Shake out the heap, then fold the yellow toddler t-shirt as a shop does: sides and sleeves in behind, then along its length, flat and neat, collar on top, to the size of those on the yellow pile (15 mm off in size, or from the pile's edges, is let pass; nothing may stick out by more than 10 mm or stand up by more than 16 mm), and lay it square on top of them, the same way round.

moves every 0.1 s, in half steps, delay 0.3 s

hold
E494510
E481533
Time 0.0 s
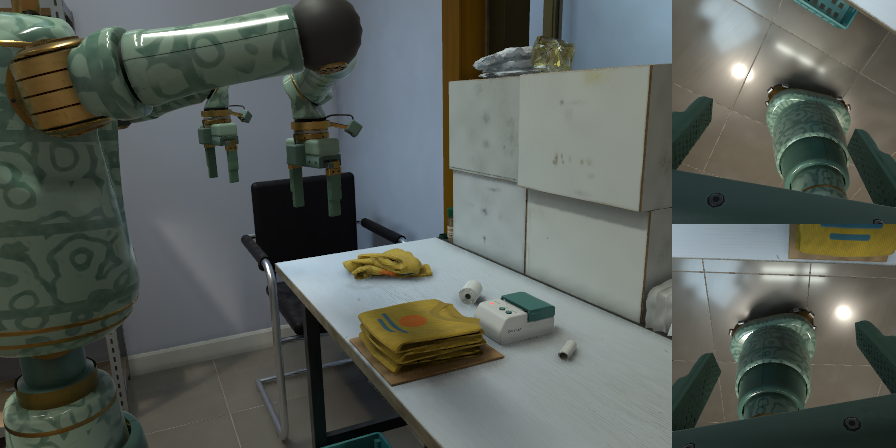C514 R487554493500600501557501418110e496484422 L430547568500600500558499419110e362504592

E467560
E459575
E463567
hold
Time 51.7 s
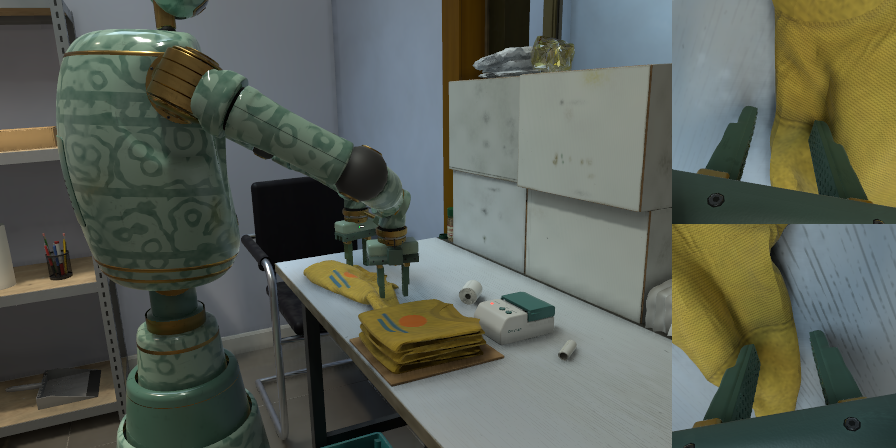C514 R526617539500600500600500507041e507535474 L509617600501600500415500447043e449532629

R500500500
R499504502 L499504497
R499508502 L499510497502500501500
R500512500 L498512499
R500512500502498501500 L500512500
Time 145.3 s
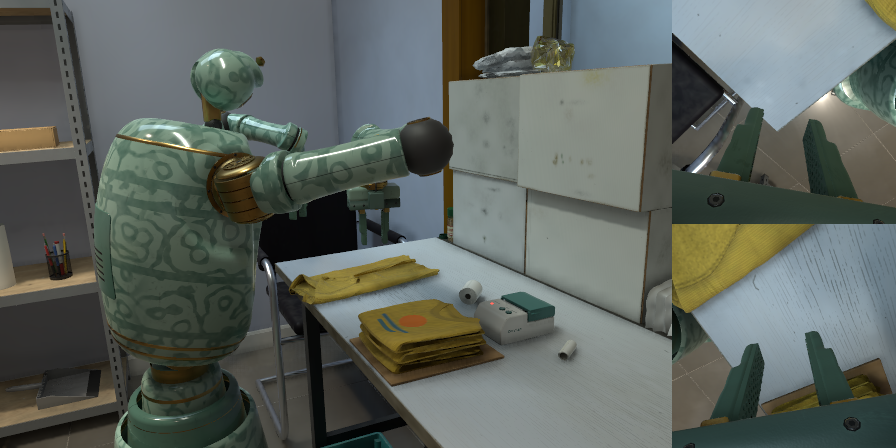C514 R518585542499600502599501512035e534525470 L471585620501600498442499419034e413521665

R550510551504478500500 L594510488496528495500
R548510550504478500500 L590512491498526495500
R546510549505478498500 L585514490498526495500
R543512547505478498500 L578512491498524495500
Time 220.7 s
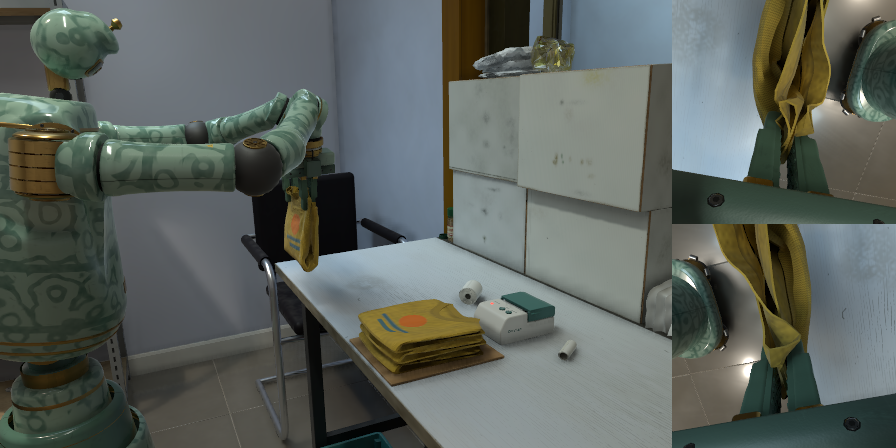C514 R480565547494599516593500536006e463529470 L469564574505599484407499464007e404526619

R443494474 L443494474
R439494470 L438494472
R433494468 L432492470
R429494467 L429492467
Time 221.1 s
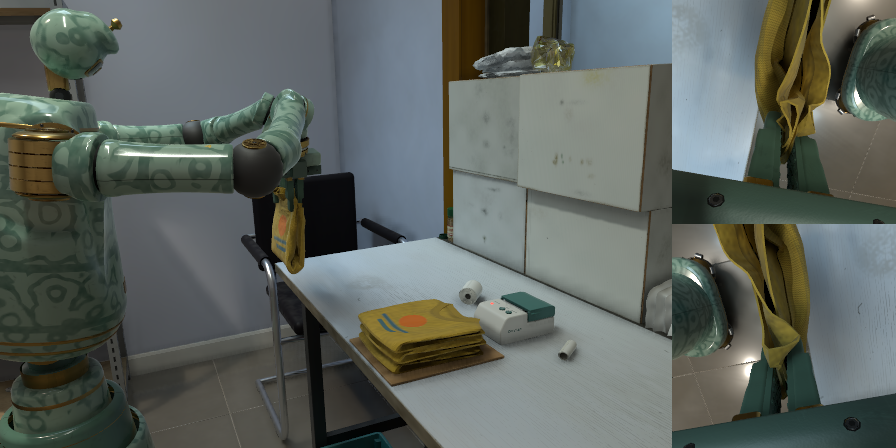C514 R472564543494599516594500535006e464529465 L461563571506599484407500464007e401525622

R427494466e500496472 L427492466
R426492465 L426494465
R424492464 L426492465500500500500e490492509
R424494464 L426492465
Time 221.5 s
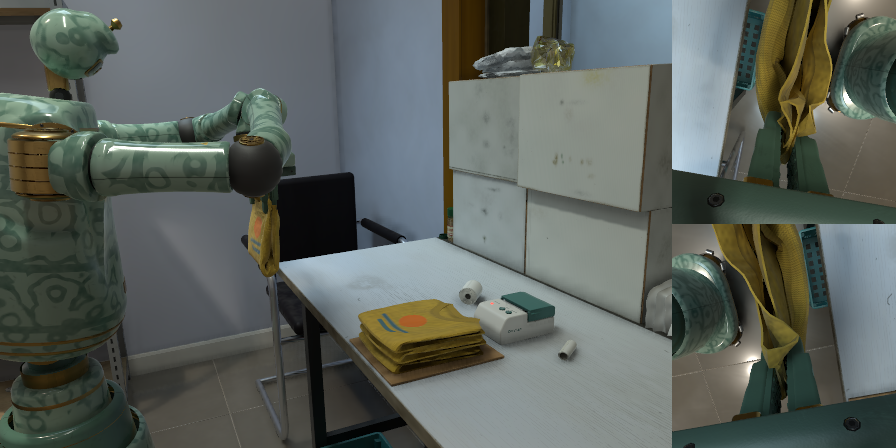C514 R458563536495599516594499535006e465527457 L447562564506599484407500464007e397523627

R426494465 L425494467
R427492466 L429494468
R430494469 L433492468
R438494472499498502500e500490500 L437492469
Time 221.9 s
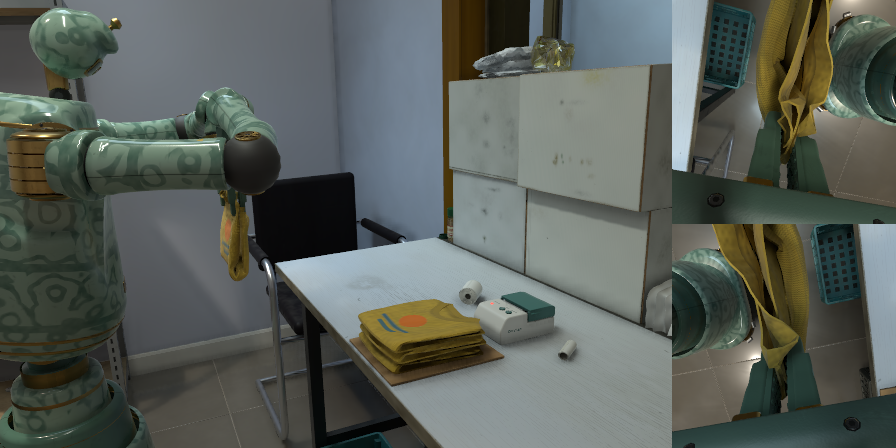C514 R442562529495599516594499535006e465525452 L432561557507599484407501464007e395521629

R442494473 L442494473
R447496476 L449496476
R457496479499500502500 L456496481
R466496483 L465496485
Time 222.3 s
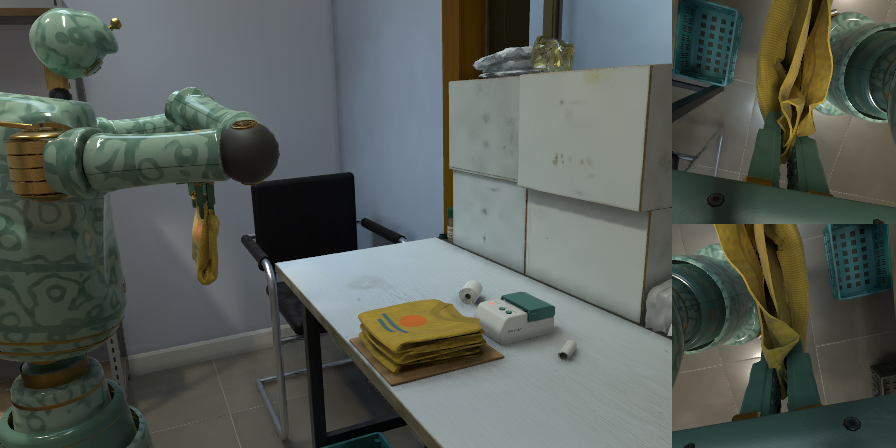C514 R428560522495599516593499536006e465521451 L417560550507599485407501464007e395516628

R475498488 L476496489
R483498494 L486498492e507502494
R493498497 L493500497
L496500499
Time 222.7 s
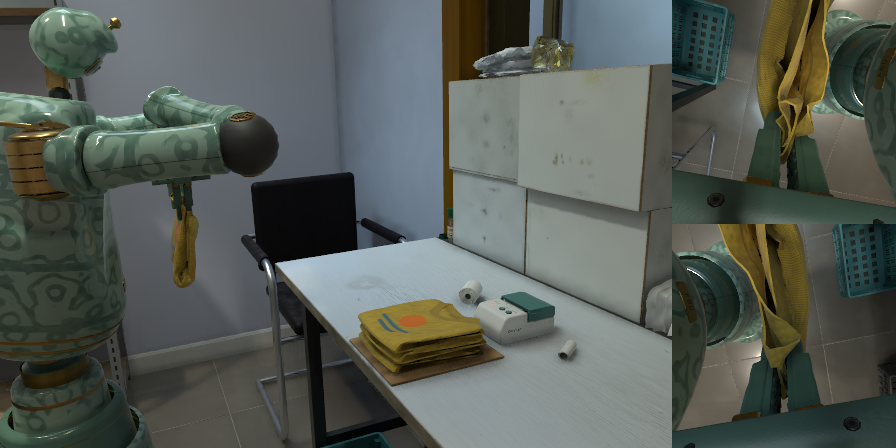C514 R418560518494598517593499536006e465518452 L408559546507599484407501464007e396513626

hold
hold
hold
hold
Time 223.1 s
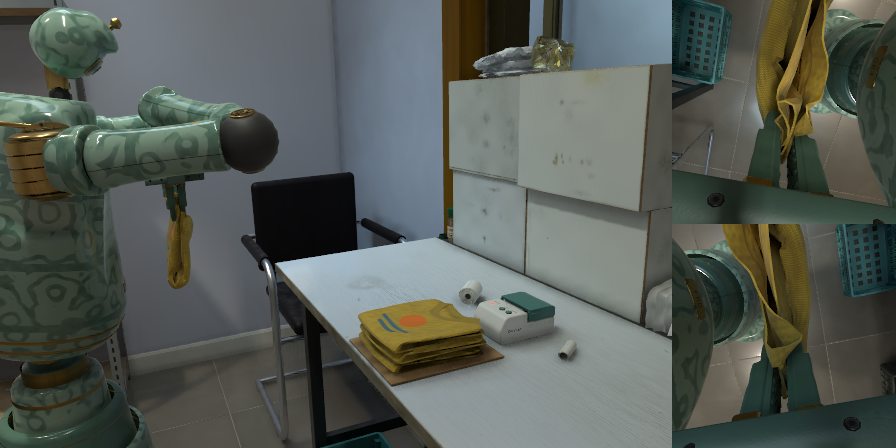C514 R416559517494598517593500536006e465517453 L406559545506599484407500464007e397513626

B502498500
B504494500
B507490500
L501500498500500500500 B509487500
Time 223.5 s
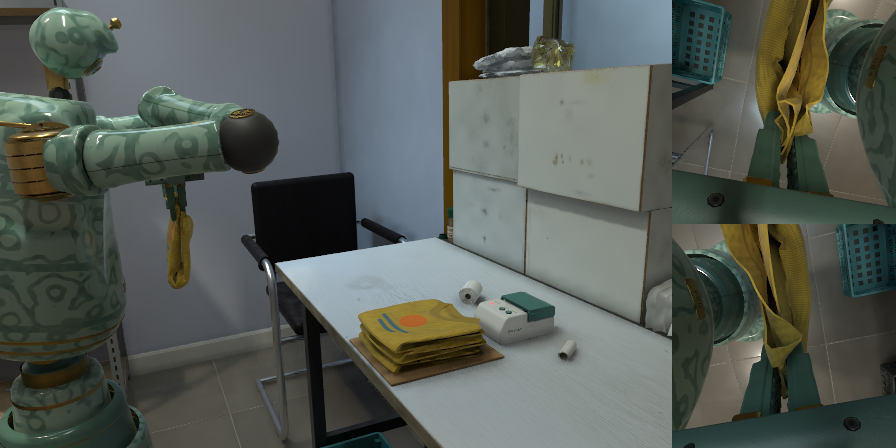C514 R416559517494598516593500536006e465517453 L406559545506599484407500464007e397513626

B512484500
B514481500
B516478500
B518475500
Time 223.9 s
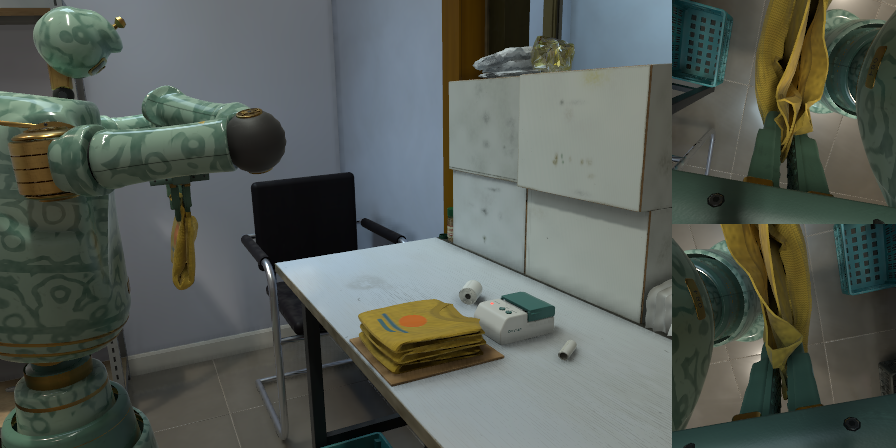C514 R420559515494598516593500536006e469517450 L409559542506599484407500464007e401513623

B520472500
B522469501
B523468501
B525466500
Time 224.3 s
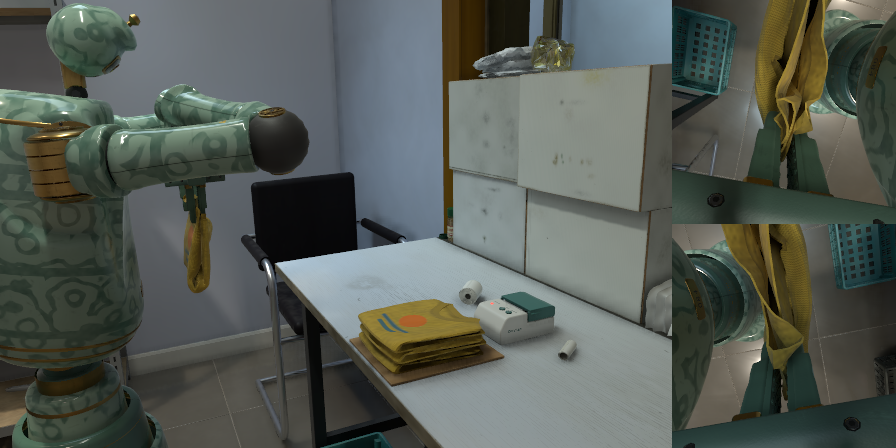C514 R430559508494598516593500536006e478517444 L419559536507599484407500464007e410513617

B526464500
B527463500
B527463500
B528462500
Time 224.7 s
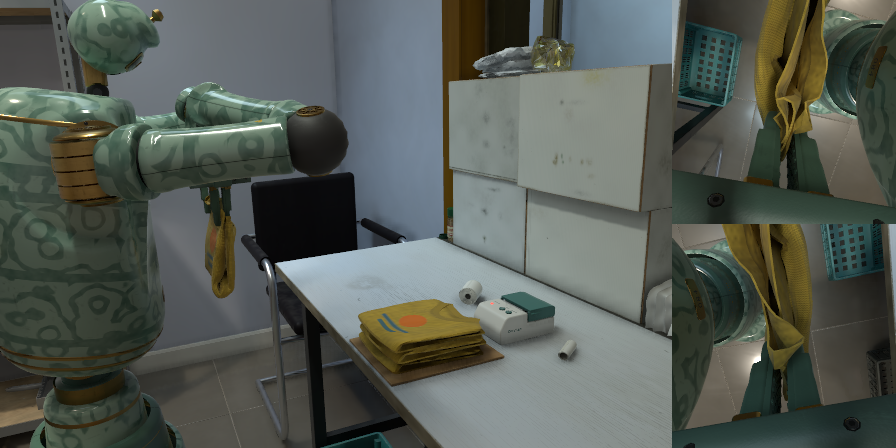C514 R444559499494598516593500536006e492517435 L433559527507599484407500464007e424513608

B528461500
B528461500
B528461500
B528462500
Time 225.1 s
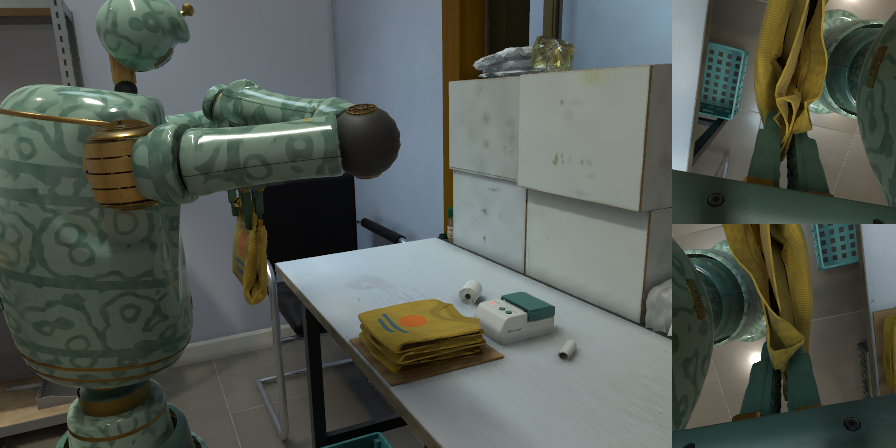C514 R460559488494598516593500536006e509517424 L450559516507599484407500464007e441513597

B526464500
B525465500
L498498499 B524467501
B523469501
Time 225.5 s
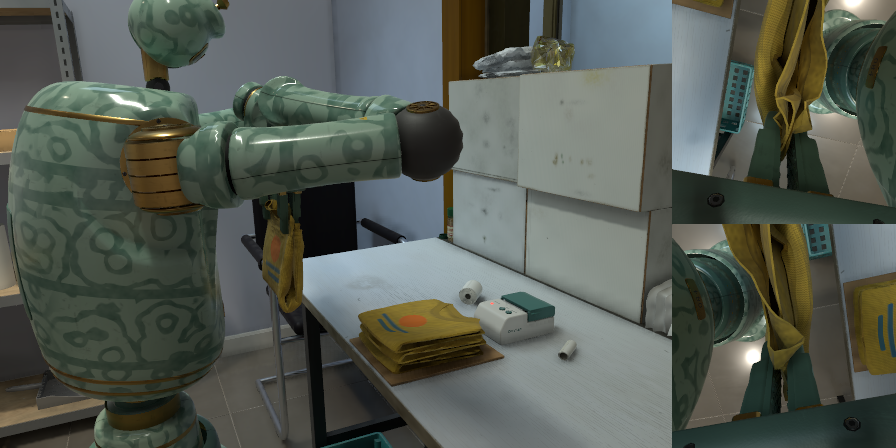C514 R478559477494598517593500536006e526517412 L467559505506599484407500464007e458513586

B521471500
B519473500
B517476500
B515479500
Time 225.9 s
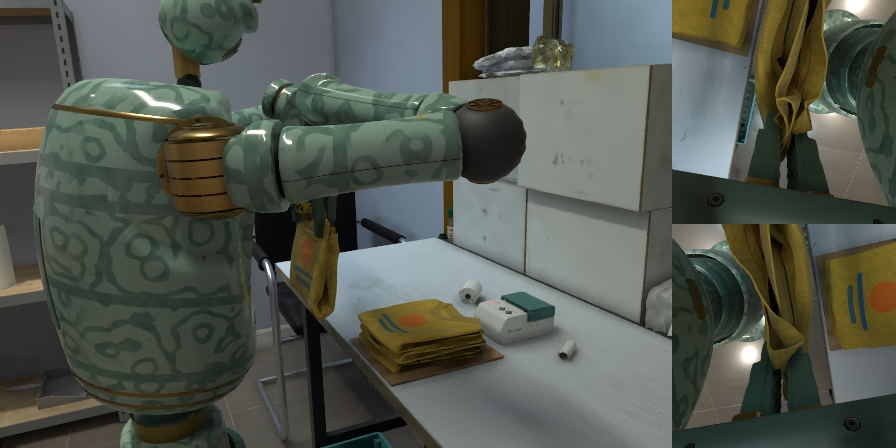C514 R493559467494598517593500536006e541517403 L482559495506599484407500463007e473513576

B513482500
B511486500
B508489500
B505492500
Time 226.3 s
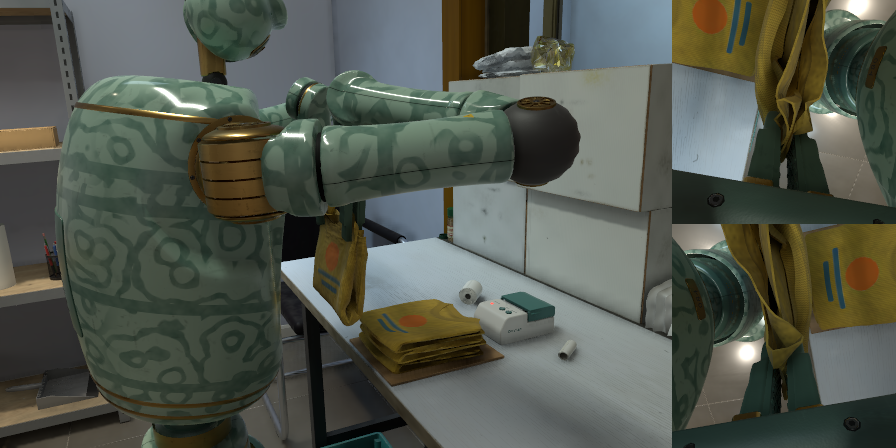C514 R504559460494598517593500536006e552517396 L493559488506599484407500464007e484513569

B503496500
hold
hold
hold
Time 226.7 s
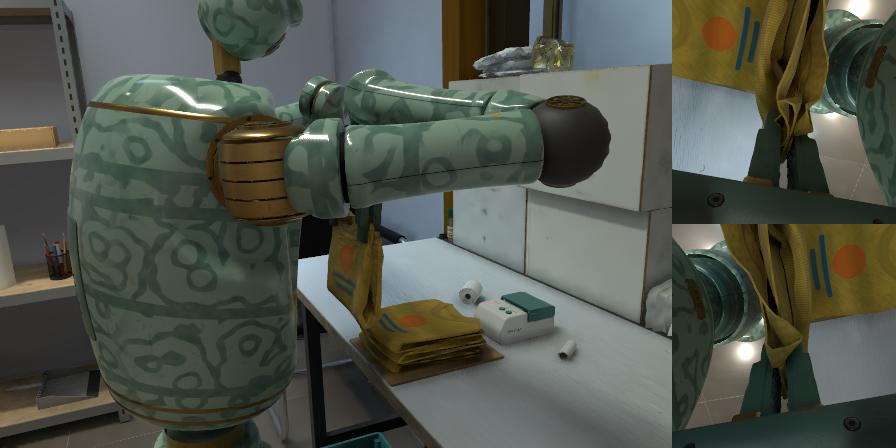C514 R509559457494598516593500536006e558517392 L498559484506599484407500464007e489513565

hold
hold
hold
hold
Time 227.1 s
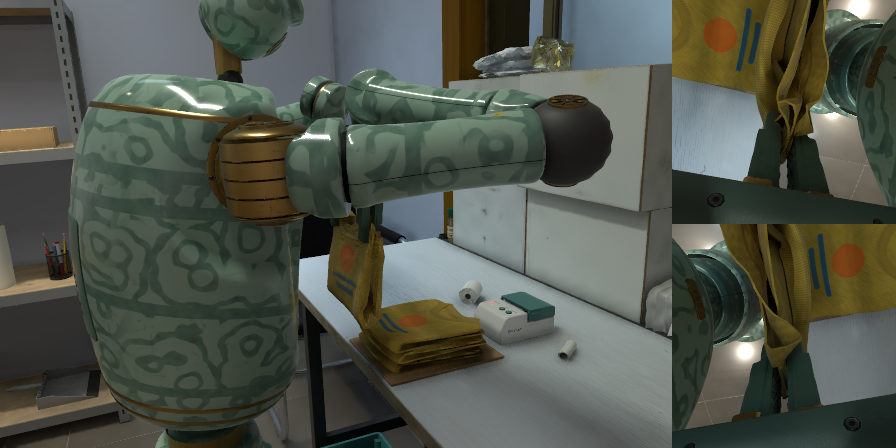C514 R509559457494598516593500536006e558517392 L498559484507599484407500464007e490513565

R500504500 L500504500
R500510500 L500510500
R500518500 L500520500
R500522500 L500526500
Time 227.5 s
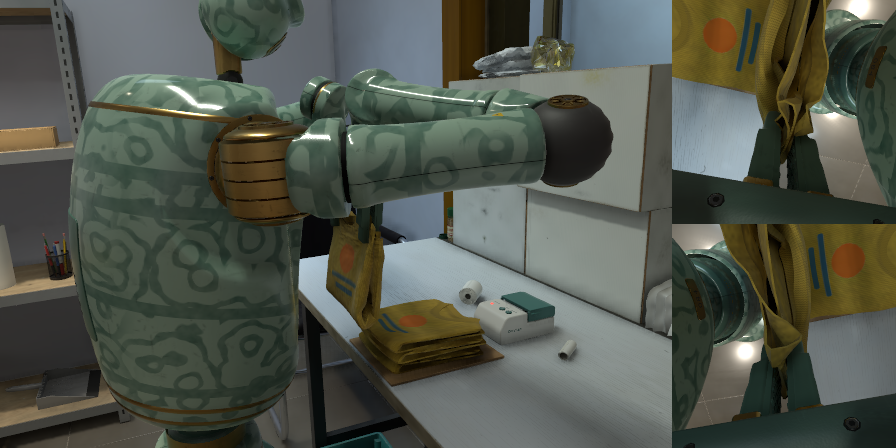C514 R509559457494598516593500536006e558517392 L498559484507599484407500464007e490513565

R502526501 L502530501
R504528501 L504530501
R503524503 L503528503
R503520503499500502500 L503522503497500501500
